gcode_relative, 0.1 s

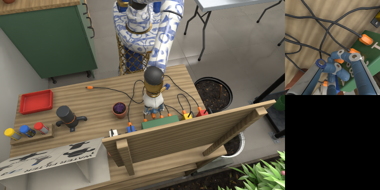R 600 -63 48, 10 1 -99, 99 -2 10, 12, tips 0 28 101, 7 0 140, -7 0 140. Base. Camera 955 -206 818, -51 13 -85, 25 97 0

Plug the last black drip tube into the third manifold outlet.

G91 G1 X2.2 Y-0.5 Z0.9 A0.1 B-0.3 C0.8 S11.3
